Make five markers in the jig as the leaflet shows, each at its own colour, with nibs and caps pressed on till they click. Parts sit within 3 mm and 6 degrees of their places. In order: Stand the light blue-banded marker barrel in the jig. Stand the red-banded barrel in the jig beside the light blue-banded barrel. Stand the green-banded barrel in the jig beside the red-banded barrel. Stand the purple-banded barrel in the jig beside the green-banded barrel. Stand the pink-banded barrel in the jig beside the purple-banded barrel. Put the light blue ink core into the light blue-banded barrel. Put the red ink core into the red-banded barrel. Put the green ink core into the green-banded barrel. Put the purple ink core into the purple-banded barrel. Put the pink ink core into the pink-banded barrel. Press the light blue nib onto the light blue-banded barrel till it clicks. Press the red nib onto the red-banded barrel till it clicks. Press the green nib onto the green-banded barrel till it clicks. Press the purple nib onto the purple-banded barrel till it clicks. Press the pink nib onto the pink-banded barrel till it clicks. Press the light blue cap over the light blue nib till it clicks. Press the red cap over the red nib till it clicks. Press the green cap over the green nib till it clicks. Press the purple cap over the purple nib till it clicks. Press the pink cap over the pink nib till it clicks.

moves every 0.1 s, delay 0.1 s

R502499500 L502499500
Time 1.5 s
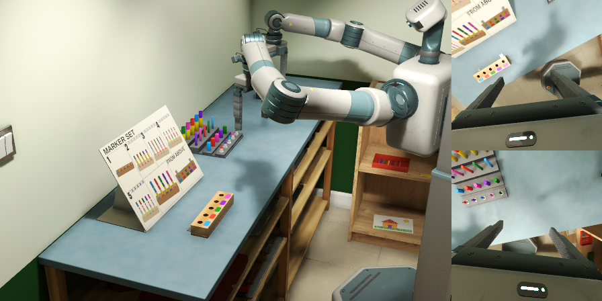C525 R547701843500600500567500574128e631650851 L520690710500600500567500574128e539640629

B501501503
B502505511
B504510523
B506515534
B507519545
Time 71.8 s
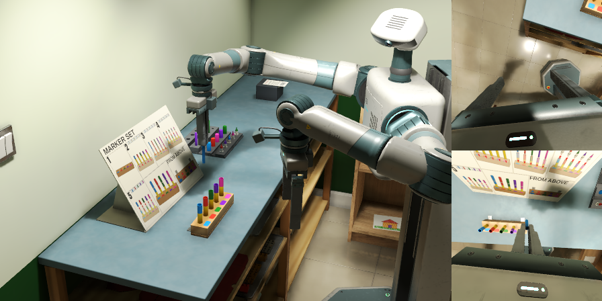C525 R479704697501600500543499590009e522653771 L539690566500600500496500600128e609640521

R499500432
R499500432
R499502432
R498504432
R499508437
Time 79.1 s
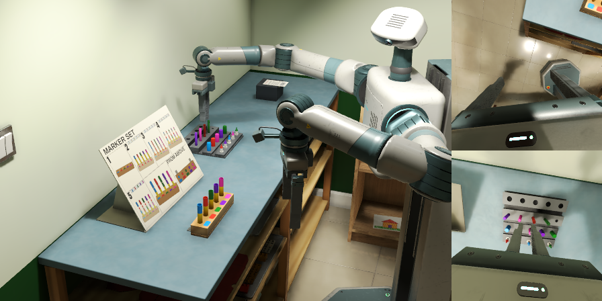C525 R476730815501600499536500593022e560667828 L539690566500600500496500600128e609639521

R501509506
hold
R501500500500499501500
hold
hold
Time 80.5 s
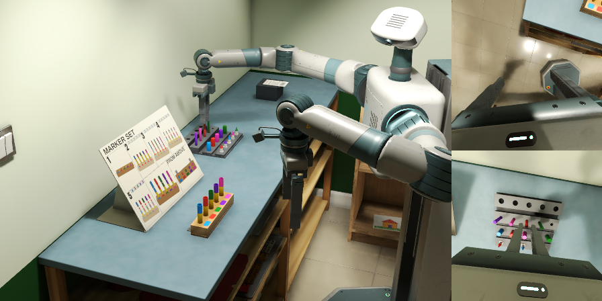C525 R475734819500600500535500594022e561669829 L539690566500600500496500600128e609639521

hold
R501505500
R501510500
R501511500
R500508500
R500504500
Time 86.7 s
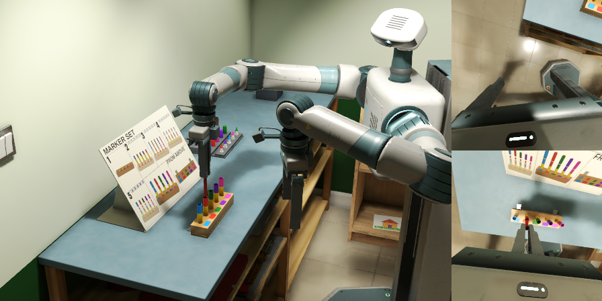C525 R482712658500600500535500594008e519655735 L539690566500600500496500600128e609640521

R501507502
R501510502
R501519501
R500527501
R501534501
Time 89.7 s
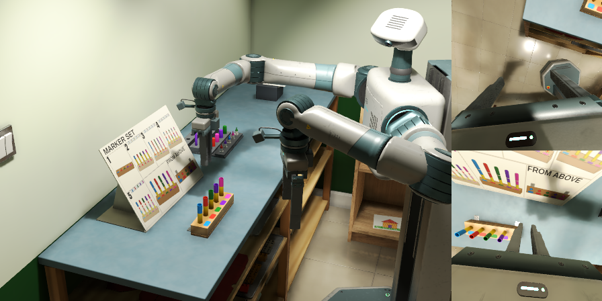C525 R481725708500600499535501594022e524664779 L539690566500600500496500600128e609640521

R501500568
R501500568
R501500568
R501500568
R501500568e527499537
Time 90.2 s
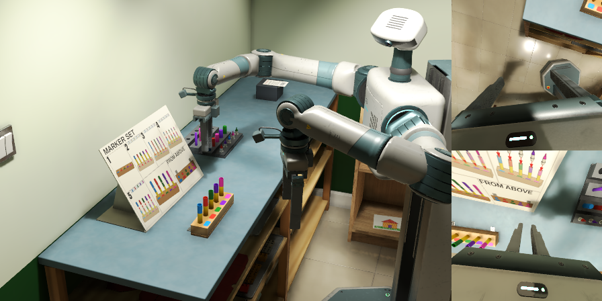C525 R481725737500600499535501594022e535665801 L539690566500600500496500600128e609640521

R501501569e527499535
R501500569e528498532
R501500568
R501501568
R500499568
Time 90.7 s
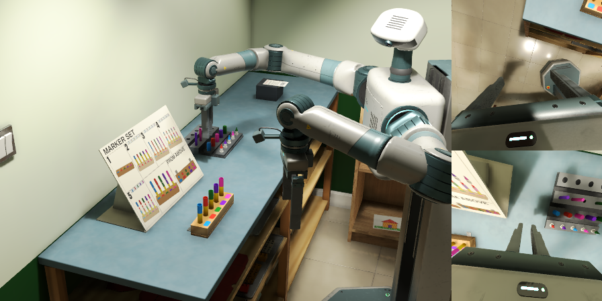C525 R480726767500600499535501594022e547664817 L539690566500600500496500600128e609640521

R500500568
R501500568
R501500568
R501501568
R501502567
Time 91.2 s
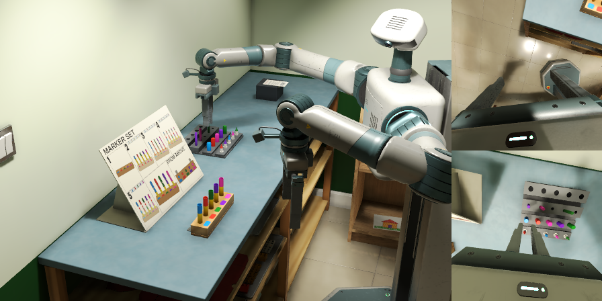C525 R480726796500600499535501594022e558665827 L539690566500600500496500600128e609640521

R501504567e513499509
R501506566
R501510559
R501514548
R501515531
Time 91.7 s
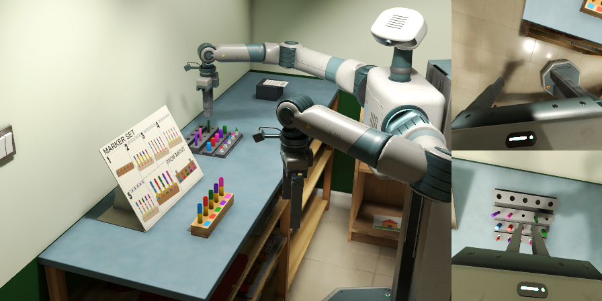C525 R480730826500600499535501594022e564666832 L539690566500600500496500600128e609640521

R501514517
R501509506
hold
hold
hold
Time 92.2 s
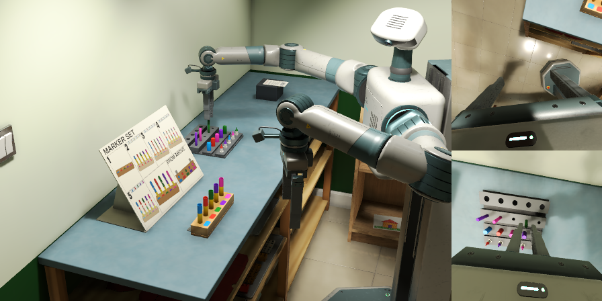C525 R480734830500600500535500594022e565668832 L539690566500600500496500600128e609640521

hold
hold
R500499499
R500499498
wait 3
R501504499
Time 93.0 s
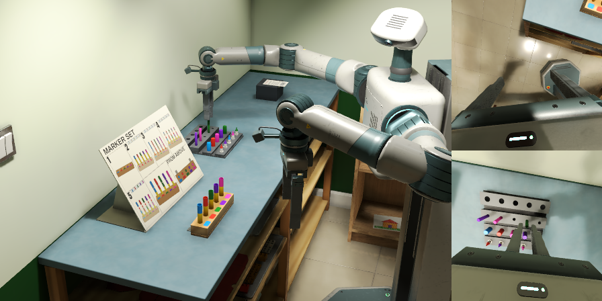C525 R479734830500600500535500594022e565668832 L539690566500600500496500600128e609640521

R501509499
R501511500
R501509500
hold
hold
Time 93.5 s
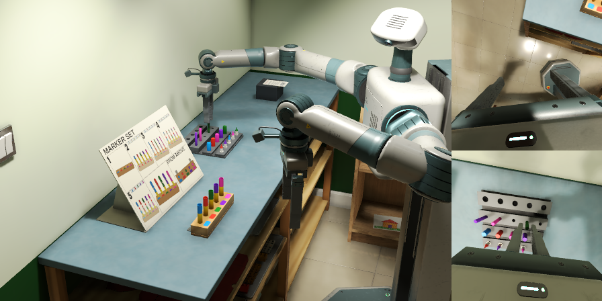C525 R479738829500600500535500594022e565669832 L539690566500600500496500600128e609640521

hold
R501499500500500500478
hold
hold
hold
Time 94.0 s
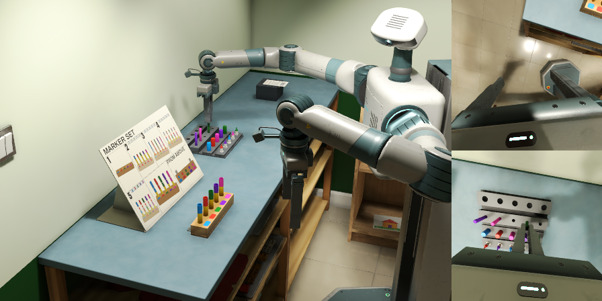C525 R479738829500600500535500594008e565669832 L539690566500600500496500600128e609640521

R501498500
R501491500
R501481500
R501464498
R500449494
R499441483
R497442471
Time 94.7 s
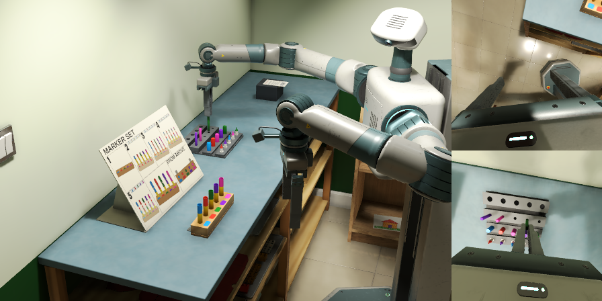C525 R479725828500600500535501594008e564664831 L539690566500600500496500600128e609640521

R494453456
R492466444e480484484
R493480436
R494489432
R497494431
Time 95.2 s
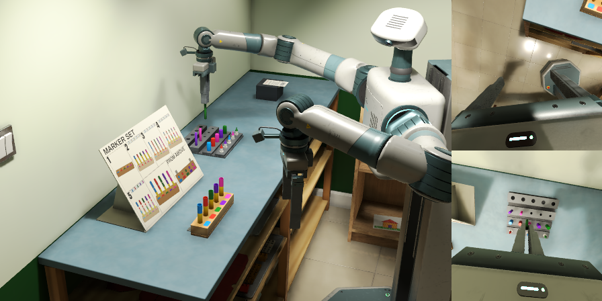C525 R476709807500600500535500594008e557658825 L539690566500600500496500600128e609640521

R499496430
R502497430
R503497430
R504497430e477495476
R505498430
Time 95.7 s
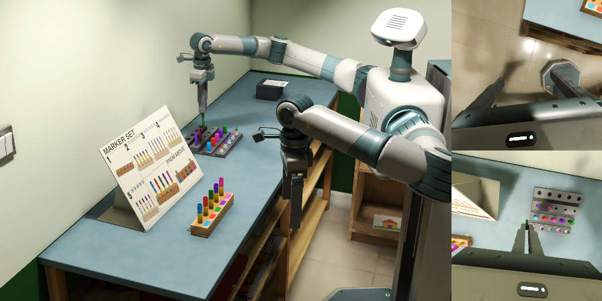C525 R476708777500600500535500594008e548657817 L539690566500600500496500600128e609640521

R505497431
R506497431
R506497431
R507498431
R507497430
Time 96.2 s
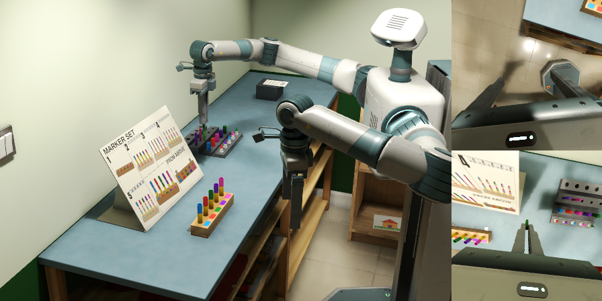C525 R478707746500600500535500594008e537655803 L539690566500600500496500600128e609640521

R507497431
R507497431
R507497431e476494451
R508497431e479493451
R508497431
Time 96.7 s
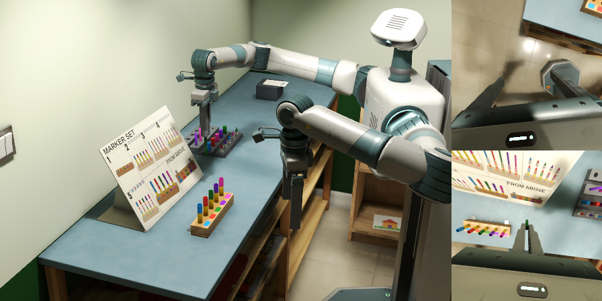C525 R481706719500600500535500594008e528654788 L539690566500600500496500600128e609640521

R508498431
R508499431
R507501432
R507503433
R507507440
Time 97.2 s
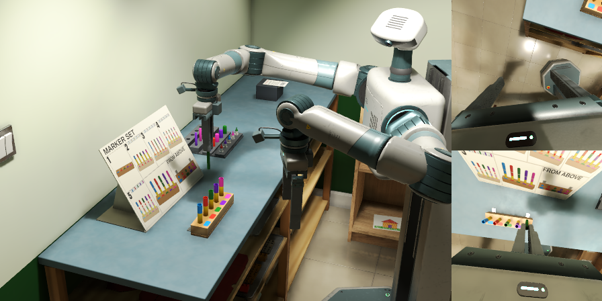C525 R484706688500600500535500594008e521651764 L539690566500600500496500600128e609640521

R507511449
R505514467
R503514483
R501509495
R501504500
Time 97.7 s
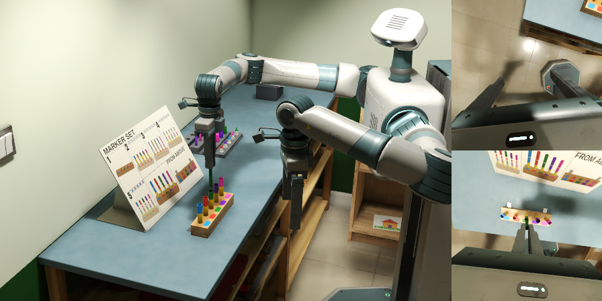C525 R486711668500600500535500594008e519654746 L539690566500600500496500600128e609640521

hold
hold
hold
hold
hold
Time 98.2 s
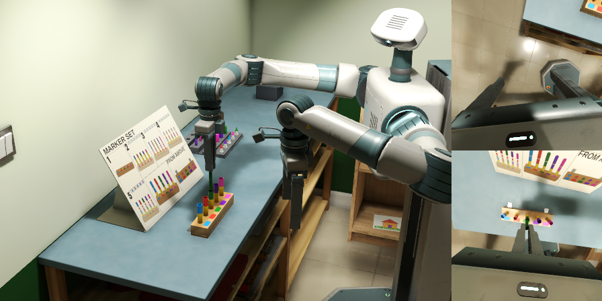C525 R486712668500600500535500594008e519654746 L539690566500600500496500600128e609640521

R501499503
hold
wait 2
R502500501
hold
hold
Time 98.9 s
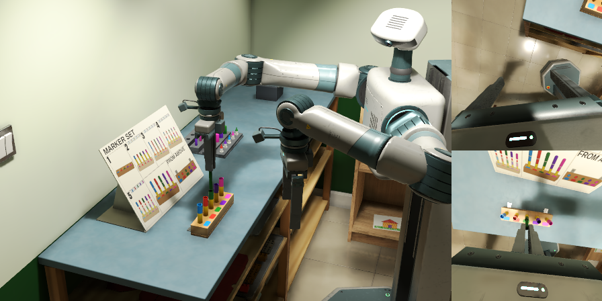C525 R486712668500600500535500594008e519654747 L539690566500600500496500600128e609640521

R501501501
R501504501
R501507501
R501510501
R501519501
R501527501
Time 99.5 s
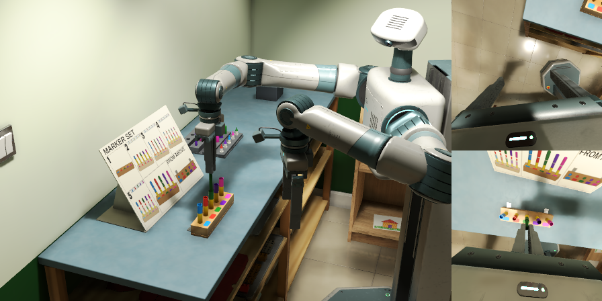C525 R486715668500600500535500594008e518656747 L539690566500600500496500600128e609640521

R501534501
R501536501
R501530501
R501522501
R501511501
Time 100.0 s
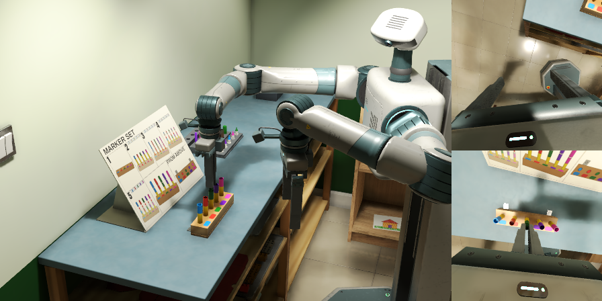C525 R486729668500600500535500594008e518665748 L539690566500600500496500600128e609640521

hold
hold
hold
R501499501500500500514
hold
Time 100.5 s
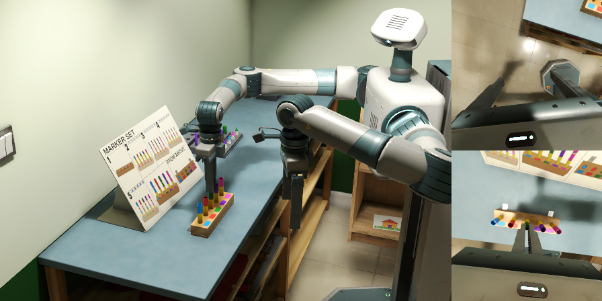C525 R486731668500600500535500594008e518666748 L539690566500600500496500600128e609640521

hold
hold
R501498502
R500492505
R500486511
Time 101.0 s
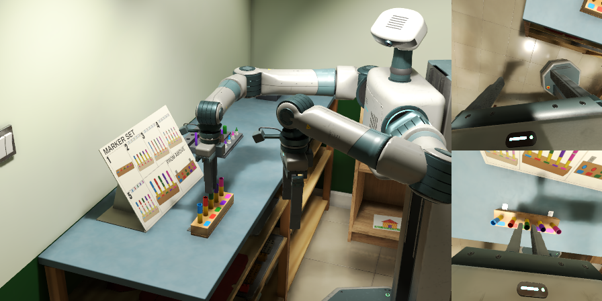C525 R486731669500600500535500594022e518666748 L539690566500600500496500600128e609640521

R497482527
R495483544
R493486559
R493490567
R492494570
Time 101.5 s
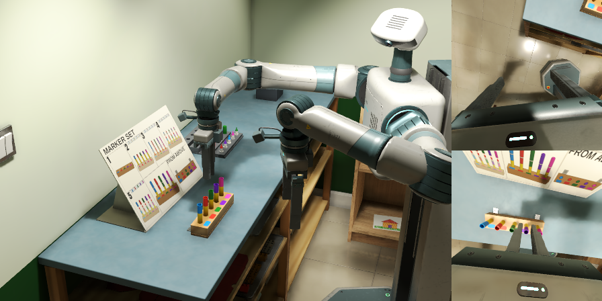C525 R483725687500600499535501594022e520662765 L539690566500600500496500600128e609640521

R492496571
R492498571
R492498571
R492499571
R492498571e521497543
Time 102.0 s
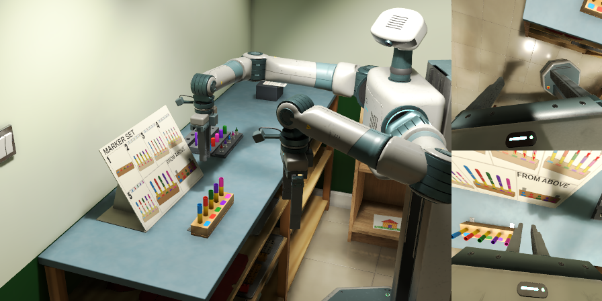C525 R479724718500600499535501594022e528663788 L539690566500600500496500600128e609640521

R492499571
R492498571
R492499571
R491498571
R492499571
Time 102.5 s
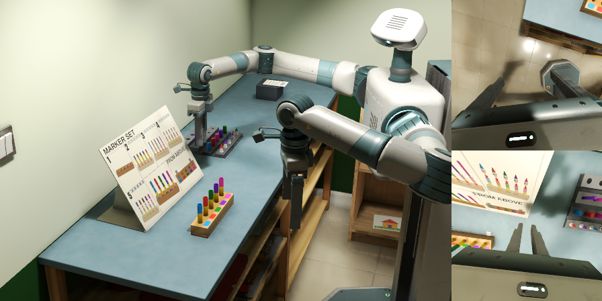C525 R475723748500600499535501594022e538662805 L539690566500600500496500600128e609640521

R492499571
R492500571
R492501570
R492504570
R492509568
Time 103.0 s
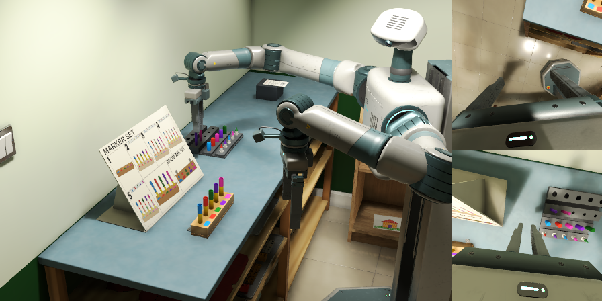C525 R471724775500600499535501594022e545663815 L539690566500600500496500600128e609640521

R493516560
R495522547
R497523530e502507503
R499519515
R500511505
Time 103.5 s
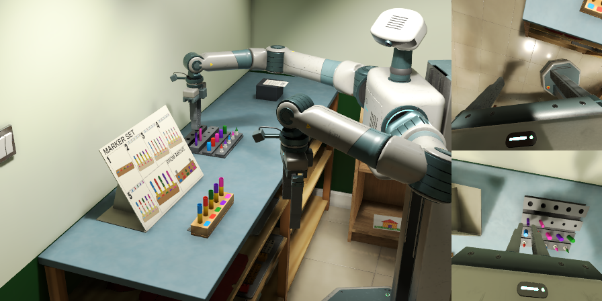C525 R468732797501600499535501594022e550666819 L539690566500600500496500600128e609640521

hold
hold
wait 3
R501499499
hold
hold
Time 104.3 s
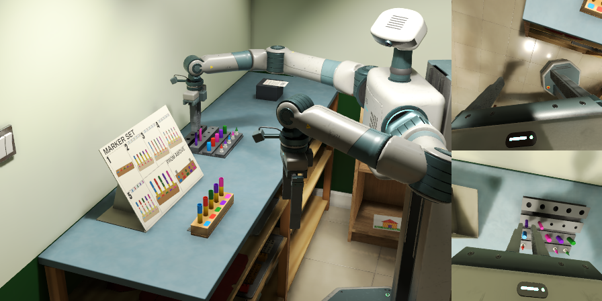C525 R468734797500600500535500594022e550667820 L539690566500600500496500600128e609640521

hold
R500505500
R500510500
R500512500
R501509500
hold
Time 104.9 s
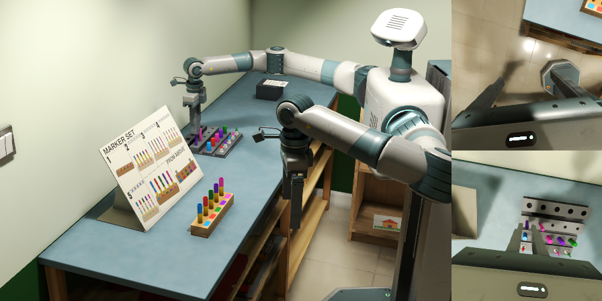C525 R467737797500600500535500594022e550668819 L539690566500600500496500600128e609640521

hold
hold
R501500500500500500478
hold
hold
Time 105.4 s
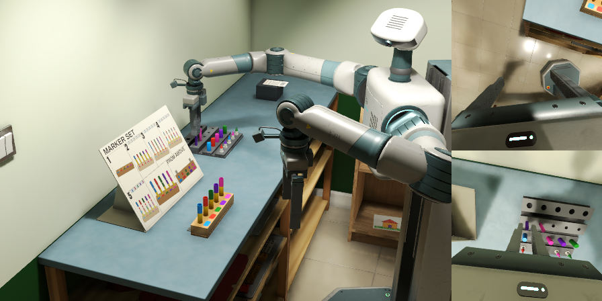C525 R467738797500600500535500594010e550669819 L539690566500600500496500600128e609640521

hold
R501498500
R501491501
R501481500
R501464499
R501450496
R500441488
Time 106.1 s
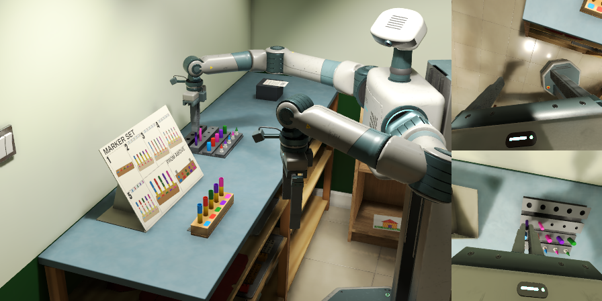C525 R467733797500600500535500594008e550667819 L539690566500600500496500600128e609640521

R500441477
R499452461
R499465448
R500479439
R503489435e482492477
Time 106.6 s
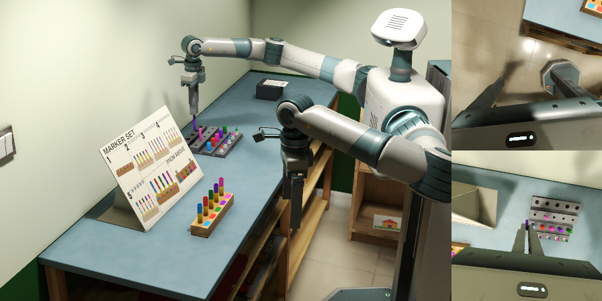C525 R467710783500600500535500594008e544657813 L539690566500600500496500600128e609640521

R507494433
R511496432
R514497432
R515497433
R516497433
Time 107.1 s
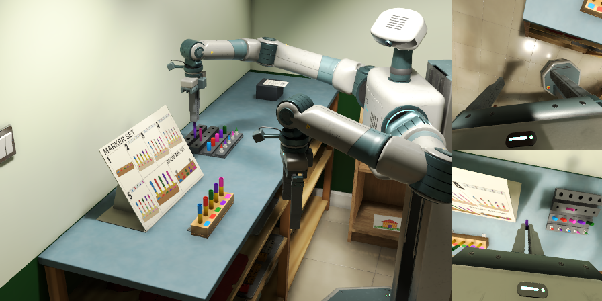C525 R470708753500600501535500594008e537654803 L539690566500600500496500600128e609640521

R517497434
R518497434
R518497434
R518497434e481495461
R519497434e482494459
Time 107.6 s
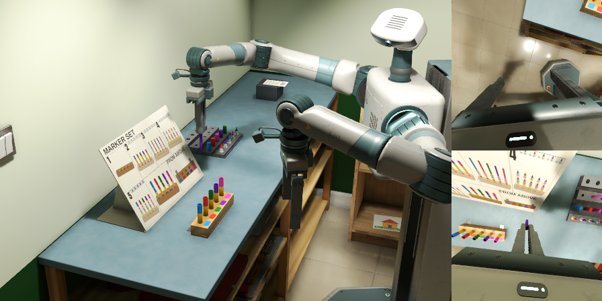C525 R477707727500600500535500594008e530654792 L539690566500600500496500600128e609640521

R519497435
R519498435
R519499435
R519502436
R517507443
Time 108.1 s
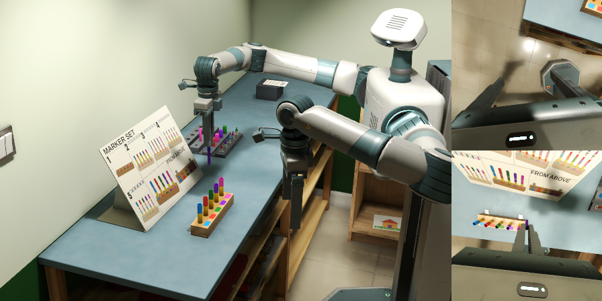C525 R484706698500600500535500594008e523651773 L539690566500600500496500600128e609640521

R515511452
R510514469
R506514484
hold
R501504500
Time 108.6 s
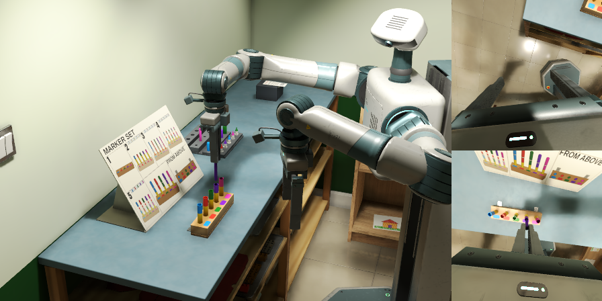C525 R490711679500600500535500594008e520653758 L539690566500600500496500600128e609640521

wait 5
R501499502
hold
R501499502
hold
hold
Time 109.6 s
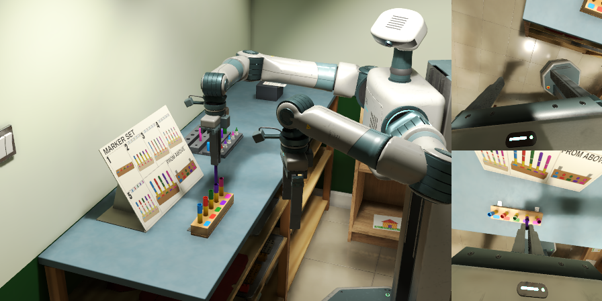C525 R490712679500600500535500594008e520654759 L539690566500600500496500600128e609640521

R501501502
R501504502
R501507502
R501510501
R501519501
R501528501
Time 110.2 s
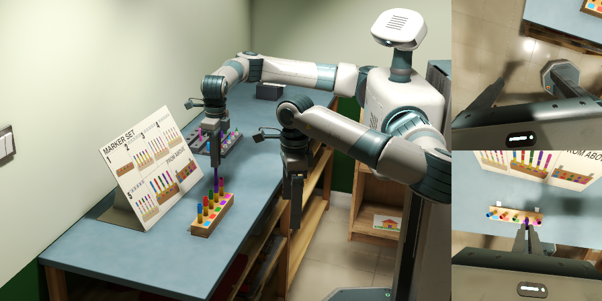C525 R490715679500600500535500594008e520655759 L539690566500600500496500600128e609640521

R501535501
R501536501
R501530501
R501521501
R501511501
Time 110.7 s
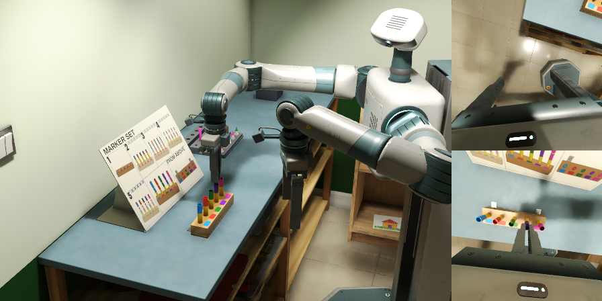C525 R490730679500600500535500594008e519665759 L539690566500600500496500600128e609640521

hold
hold
hold
R502499501500500500514
hold
R501499501
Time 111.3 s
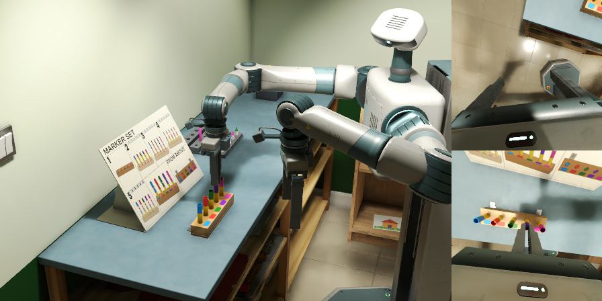C525 R490731679500600500535500594021e519665760 L539690566500600500496500600128e609640521

hold
R501498502
R501493504
R500487510
R497483526
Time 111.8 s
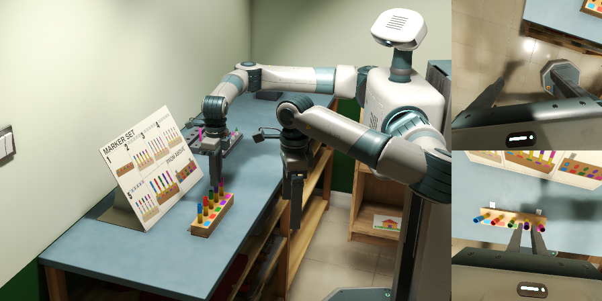C525 R490730680500600500535500594022e519664761 L539690566500600500496500600128e609640521

R495484544
R493487559e512493547
R493492566e516493552
R492496569e518496551
R492499569
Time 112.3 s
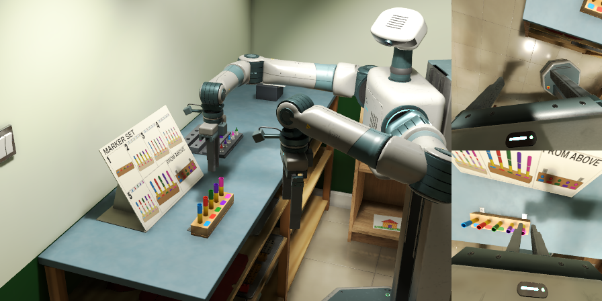C525 R487725701500600500535500594022e525661780 L539690566500600500496500600128e609640521

R492499570
R492500570
R492501571
R492501570
R492500570
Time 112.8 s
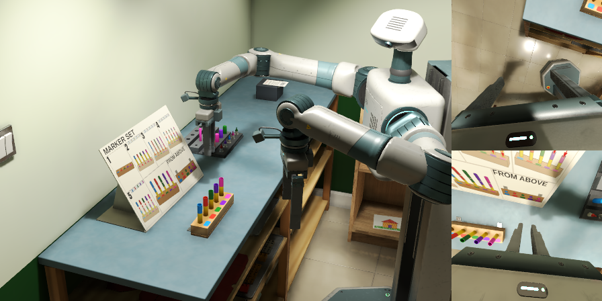C525 R483725728500600499535500594022e533662797 L539690566500600500496500600128e609640521

R492500570
R492500570
R492501570e523500528
R492501570e522499525
R492501570
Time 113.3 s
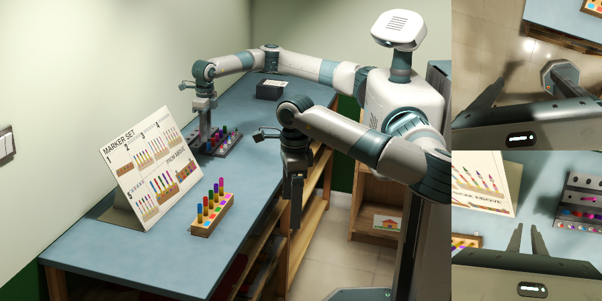C525 R479726758500600499535500594022e544664813 L539690566500600500496500600128e609640521

R492502570
R492502569
R492503569
R492506568
R493510561
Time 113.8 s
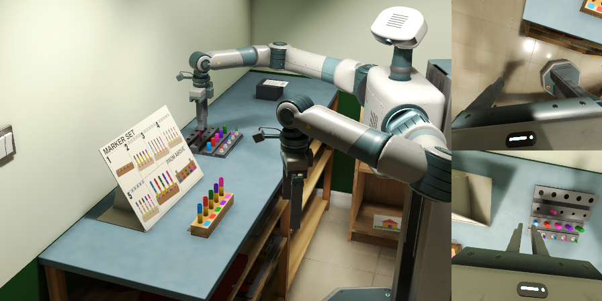C525 R474727788501600499535501594022e553664822 L539690566500600500496500600128e609639521

R495514551
R497516534
R498515518
R499509507
R501504502
